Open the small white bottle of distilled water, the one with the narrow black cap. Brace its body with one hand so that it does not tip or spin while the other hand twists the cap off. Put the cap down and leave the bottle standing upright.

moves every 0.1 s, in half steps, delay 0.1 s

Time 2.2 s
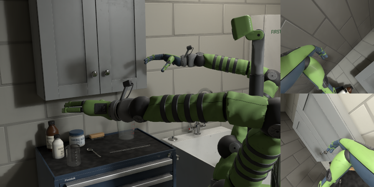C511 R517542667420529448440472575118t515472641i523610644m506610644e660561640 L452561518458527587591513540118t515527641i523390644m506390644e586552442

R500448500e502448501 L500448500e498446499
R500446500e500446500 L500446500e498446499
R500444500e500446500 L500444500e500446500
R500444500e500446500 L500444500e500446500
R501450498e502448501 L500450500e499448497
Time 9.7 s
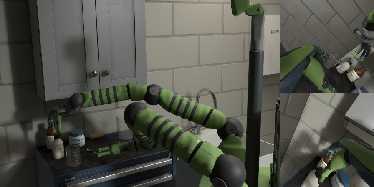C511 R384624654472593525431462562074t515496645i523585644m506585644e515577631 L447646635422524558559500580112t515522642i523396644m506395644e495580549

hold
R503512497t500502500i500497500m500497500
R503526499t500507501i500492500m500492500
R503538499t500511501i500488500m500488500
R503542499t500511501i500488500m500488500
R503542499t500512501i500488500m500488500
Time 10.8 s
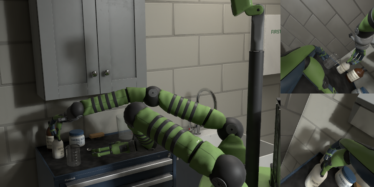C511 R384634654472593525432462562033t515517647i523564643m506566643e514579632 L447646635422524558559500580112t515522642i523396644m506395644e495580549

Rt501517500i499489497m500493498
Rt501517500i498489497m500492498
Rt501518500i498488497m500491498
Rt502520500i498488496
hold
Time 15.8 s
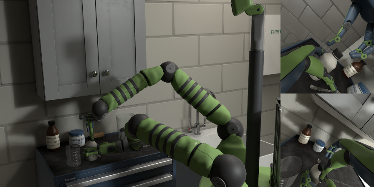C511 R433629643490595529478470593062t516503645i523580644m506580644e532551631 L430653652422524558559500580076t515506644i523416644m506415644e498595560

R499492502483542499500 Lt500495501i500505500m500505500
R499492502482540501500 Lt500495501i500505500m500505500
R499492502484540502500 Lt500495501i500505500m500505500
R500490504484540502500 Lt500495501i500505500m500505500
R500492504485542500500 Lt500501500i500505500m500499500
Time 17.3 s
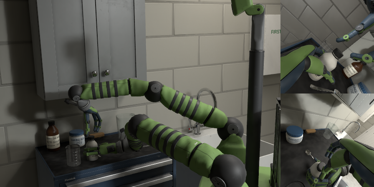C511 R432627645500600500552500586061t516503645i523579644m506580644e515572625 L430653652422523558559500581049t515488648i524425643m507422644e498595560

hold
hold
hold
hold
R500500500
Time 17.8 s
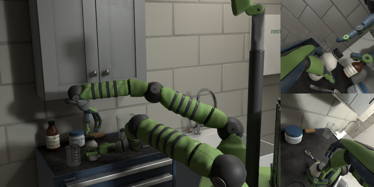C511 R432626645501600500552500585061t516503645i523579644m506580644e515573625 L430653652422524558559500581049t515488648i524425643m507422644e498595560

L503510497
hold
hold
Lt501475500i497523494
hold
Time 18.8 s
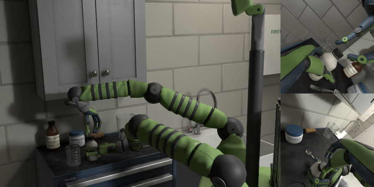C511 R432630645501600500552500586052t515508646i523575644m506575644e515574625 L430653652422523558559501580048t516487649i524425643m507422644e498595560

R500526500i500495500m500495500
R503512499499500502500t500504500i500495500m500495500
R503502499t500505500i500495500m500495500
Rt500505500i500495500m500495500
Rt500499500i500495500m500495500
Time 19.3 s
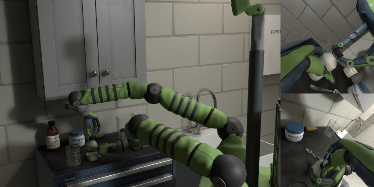C511 R432634645500600500552500586038t515513646i523566644m506567644e515574627 L430653652422523558559501580048t516487649i524425643m507422644e498595560

Rt500498500i500495500m500495500 Lt500477499
Ri500495500m500495500
Ri500495500m500495500
Ri500495500m500499500
Rt500506501i500497499m500498499 Lt500476500i497523495m499513497
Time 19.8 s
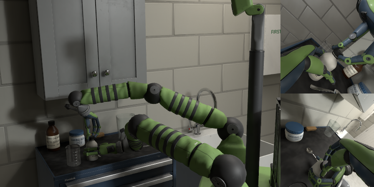C511 R432634645500600500552500585034t515511646i523560644m506561644e515574627 L430653652422523558559501581050t516489648i524425643m507422644e498595560

Rt501521501i499490495m500494497
Rt502535500i497482492m500490496
Rt502538499i497479491m499488495
Rt502537498i496477491m499486495
Ri496477490m499485494
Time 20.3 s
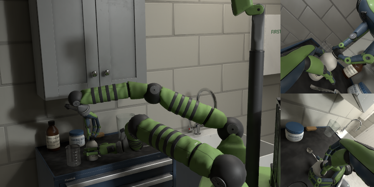C511 R431633645500600500552500585027t515518648i523559644m505561644e515574627 L430653652422523557559501581050t516489648i524425644m507423644e498595560

hold
hold
R500508494
R499514491
R499514491
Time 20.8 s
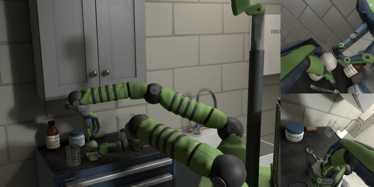C511 R431633645500600500552500585028t514517647i522560644m505560644e514575626 L430653652422523557559501581050t516489648i524425644m507423644e498595560

R499514491500498500500
R499512491500486500500
R501512492498472499500
R501512492498462499500
R503512493498458499500
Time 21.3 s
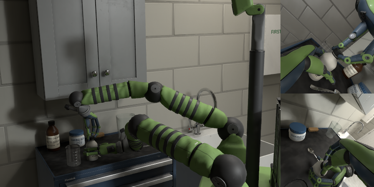C511 R431634645500600501539499592027t516518647i522560644m505560644e517571628 L430653651422523557559501581050t516489648i524425644m507423644e498595560

R503512493498458499500
R503512493498458499500t499535498m501486494
R503512493498456499500
R503512493498454499500t495534497
R502512494497444501500e538464540
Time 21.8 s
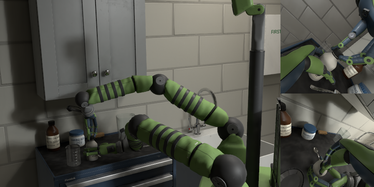C511 R432634645500600501511499599026t521519648i522561644m505560644e523563632 L430653651421523557559501581050t516489648i523425644m507423644e498596560

R504512495497434501500t491533496i498475489e545460547
R504512495497420501500e557456556
R506512496500408500500e563456561
R508512497498394499500t493534497i497477490
R511512500498384499500
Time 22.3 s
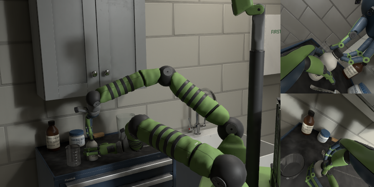C511 R431633644500600501451500587027t510518646i524558643m506562644e534554643 L430653651421523557559501581050t516489648i523425644m507423645e498596560

R512512503498378499500t502534498i496479491
R512512503498378499500 L501510498
R511512505498386499500t506534499m500483493e554516588
R510512508498396499500e541534589
R508512508498404499500t507533499e528554590 Lt499477500i498522495m499511497
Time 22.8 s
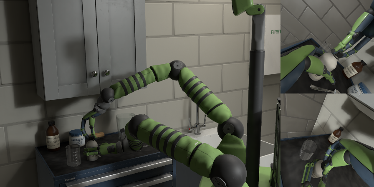C511 R432633644500600501405500530027t510519647i524559643m506563644e547552659 L430653651421523557559501581050t516489648i523425644m507423645e498596560

R507512509498408499500e516572591
R505512509498410499500e505592591
R505512509498412499500 L501508498
R503512508498418499500
R503512508498436499500
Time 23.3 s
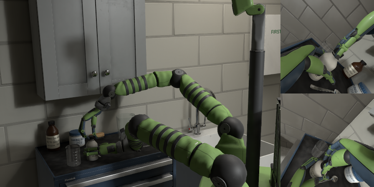C511 R433633645499600500407499462027t513518648i524559643m506562644e549568675 L430653652421523557559501581050t515489648i524425644m507423645e498596560

hold
Rt504534497
hold
hold
R503514503 Lt500476500i497521495
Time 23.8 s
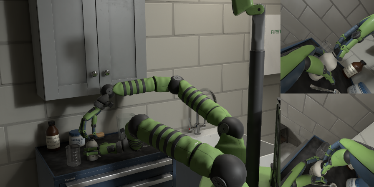C511 R433633645499600499412499452027t514518647i524559644m506562644e547574678 L430653652422524557559500581050t515489648i524425644m507423645e498595560

R503512503t502524500i497484494m500489496
R499506502t501507501i499495499m500496499
R496502498t500499500i500501500m500501500
R496500498t500499500m500501500
Rt499499500i500501500m500502500
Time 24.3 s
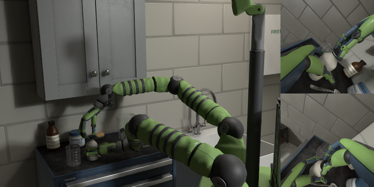C511 R432633645500600499412499452032t514515647i524561644m506563645e546574677 L430653652422524557559501581050t515489648i524425644m506423645e498595560

Rt500499500i500502500m500503500 L503510497
R501500498501504498500t500495500i500508500m500508500
R501500498500522500500t500492499i499512499m500508499
R501498498500544500500t500492499i499508499m500505499
R502498496502566501500t501498500i499503500e515424459
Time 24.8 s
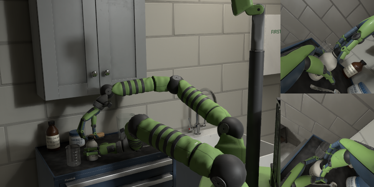C511 R432633646500600499408500462050t514507646i523572643m506572644e547570676 L430653652422524557559501581050t515489648i524425644m507423645e498595560

R502498496502582501500t501503500
R502498496502590501500
R501496498499592502500e492422416
R501494498501594503500
R501496498502600501500e469462418
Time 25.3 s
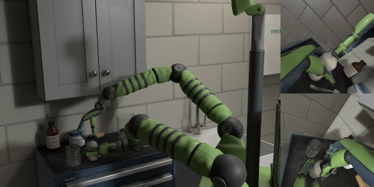C511 R432633645500600499405501530047t515510646i523572644m506572644e548553661 L430653652422523557559501581050t515489648i524425644m506423645e498595560

R501496498502610501500
R501498498502618501500
R499498497502624501500
R500496496503626499500e417534420
R500498496503628499500
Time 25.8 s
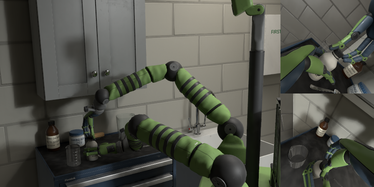C511 R432633646499600498452501588047t515510646i523572644m506572644e537552644 L430653652422523558559500581050t515489648i524425644m506423645e498595560

R502500494503628497500
R502500494503628497500
R503500493502616496500
R505500493501600498500
R505502493501570498500
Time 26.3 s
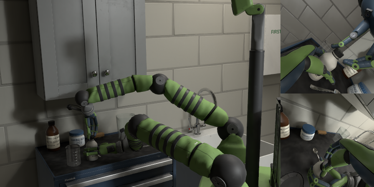C511 R431633646499600500537501593046t515510646i523572644m506572644e519567629 L430653652422523558559501581050t515489648i524425644m507423645e498595560

R504502495501540498500
Lt501475500i498521496m499510498
hold
hold
hold
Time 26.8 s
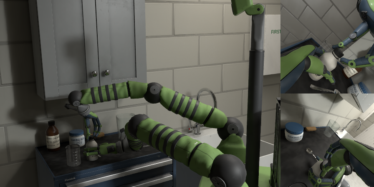C511 R432633645500600500552500585046t515510646i523572644m506572644e515574626 L430653652422523558559501581050t516489648i524424644m506423645e498595560

Rt500503500i500497500m500497500
Rt500505500i500495500m500495500
Rt499500500i500495500m500495500
Rt500498500i500495500m500495500
Rt500498500i500495500m500495500
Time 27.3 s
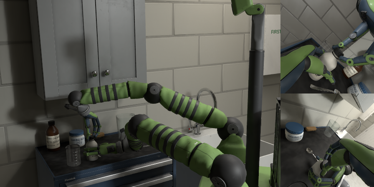C511 R432633645500600500552500585040t515511646i523566644m506566644e515574626 L430653652422523557559500581050t516489648i524424644m506423645e498595560

Rt500506501i500498500m500499500
Rt500509501i500498499m500501499
Rt500509501m500500499
Ri500498499
hold
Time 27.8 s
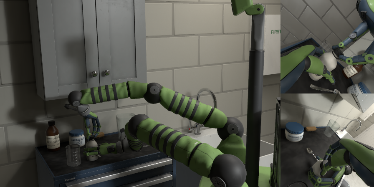C511 R432633645500600500552500585033t515515647i523563643m506564643e515574625 L430653652422523557559501581050t516489648i524424644m506423645e498595560

Rt500506500
Rt500507500i499497499m500499500
Rt500509500i499496499
Rt500510501i499495499m500498500
R503500499500496500500t500511501i500494499m500497500
R504500500500478500500t501512501i500493498m500497499e514482519
R504500502500454500500t501512501m500497499
R504498502500422500500t501513501i499493498m500497499
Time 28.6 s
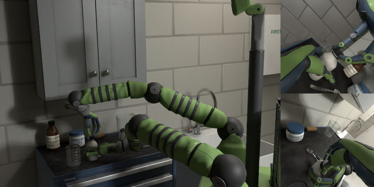C511 R431633645500600500547500588031t515517647i523562643m506563643e517571628 L430653652422523557559501581050t516489648i524424644m506423645e498595560

R504498502500396500500t500514501i499492498m500497499
R504498502500380500500t500515500i498492497e585412572
R504500500500372500500t500516500i498491497m500496498
R504500500500372500500
R504500500499372502500t500518500i499490496m500495498
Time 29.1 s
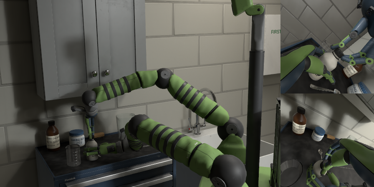C511 R431633645501600500472500596030t515517647i522562643m506563643e533554641 L430653652422524557559501581050t516489648i524424644m506423645e498596560

R503500499499372502500t500519500i499489496
R502500501499374502500t500520500e569494589
R502500501499382502500t501521500i499488496m500494498
R502500501499392502500
R502500501499402502500t501523500i498487496
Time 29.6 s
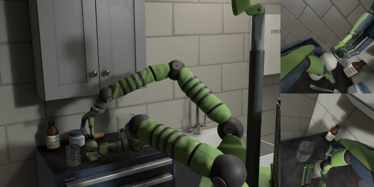C511 R432633645501600500405501532029t515518647i523562643m506563643e547552658 L430653652422524558559501581050t516488648i524424644m506423645e498595560

R500500500499406502500t501524500e515570589
R500500500497408501500t501525500i498486495m500493497
R500500500497410501500m500492497
R500500500497416501500
R500494500497434501500
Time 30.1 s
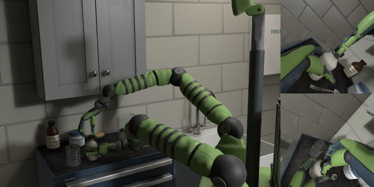C511 R432633645500600500404500474028t515519648i524562643m506563643e548567674 L430653652422524558559500581050t517488648i524424644m506423645e498595560

R501484498i497485494
R501474498500482500500
R502464496
R502464496t502519499i498487495m500492497
R502466496t502516500i499488496m500493497
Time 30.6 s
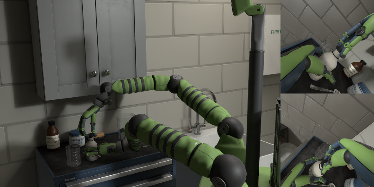C511 R432628645500600500412500452028t514520648i523562643m506563644e546571676 L430653652422524558559500580050t516488648i524424644m506423645e498595560

R502472496t502515500i499489496
Rt502515500m500494497
R501492498i498490496
Rt501514500
Rm500494498
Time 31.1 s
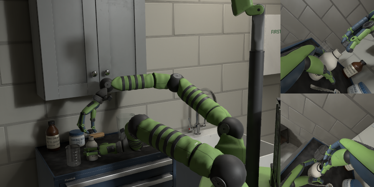C511 R432625645500600500412500452029t515519647i523562643m506563643e546570675 L430653652422523558559501581050t516488648i524424644m506423645e498595560

Rt501515500
R503498499500502500500 Lt499483500i497516497m500507498
R506498507500510500500 L501502498t500495501i499505500m500502500
R510498517500518500500e517490507 L503500499t500501500i500499500m500499500
R516500528500528500500 L503498499t500501500m500499500
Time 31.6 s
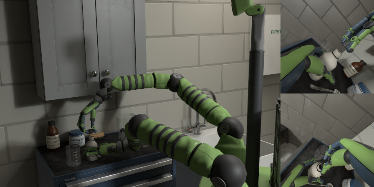C511 R432625646500600500411500455029t515519647i523563643m506564643e548569675 L430653652422524558559501581052t516490648i524423644m507422646e498595560

R521500537500536500500 Lt500501500i500499500m500498500
R523498542500542500500 Lt500501500i500499500m500498500
R525498545500544500500 L502498496t500507499i500495500m499494499
R524498547502544501500t501514500i499490497 Lt499516496i499489499m499488498
R524502547502544501500 L502498496500500500500t499521496i499484499m500486498
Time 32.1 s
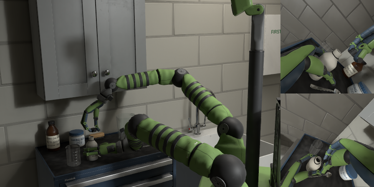C511 R436625656500600500401500483029t515519647i523563643m506564643e555560674 L430653652422524558559500580069t516498647i524415644m506414645e498595560

R523506549502544501500 Lt499516499m500489499
R524516551500544500500t501513501i498491497 L502498494t501502500
R523526555500544500500t501511500 L509494489t500504498
R522536557500544500500t501510501i498492498m500495498e508486490 L516492478
R519542558502544501500t501511500i499491497 L523488471
